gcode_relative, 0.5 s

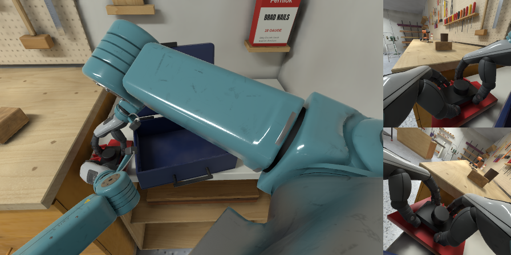R 551 -180 1037, -12 15 -98, 69 72 3, 53, tips 16 13 124, 21 81 125, 4 81 125. L 512 -142 1037, 49 -49 -72, -77 -64 -9, 54, tips 16 -13 124, 22 -82 126, 4 -81 125. Camera 82 -60 1536, 50 -53 -69, -73 -69 0

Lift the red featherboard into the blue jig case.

T1 G91 G1 X0.4 Y-0.1 Z52.2 A0.0 B0.0 C0.0 S38.4
T2 G91 G1 X0.0 Y0.0 Z52.7 A-0.4 B-0.2 C0.0 S38.7
